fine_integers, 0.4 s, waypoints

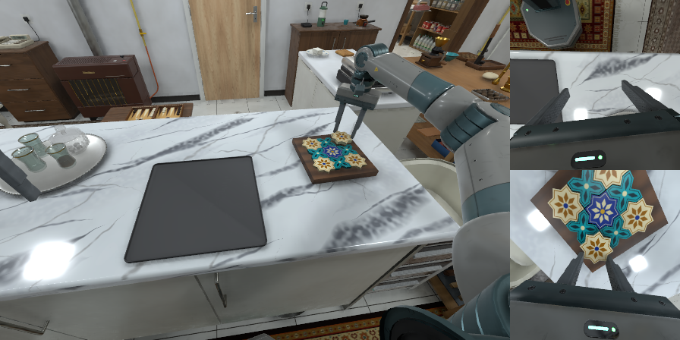R 679 -547 959, 0 0 -100, 79 62 0, 54. L 503 377 1102, 0 0 -100, 0 100 0, 128. Base. Head -17 44. Camera 134 -25 1414, 68 -21 -70, -29 -96 0
67875,-54712,95859,13744,28231,21,5445,50265,37748,110220,-3,-31398,13,12800,0,0,0,-2963,7703

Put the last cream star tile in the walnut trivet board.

67981,-54665,95238,13752,28237,24,4446,50260,37753,110221,-3,-31398,12,12800,-1,14,0,-2952,7705
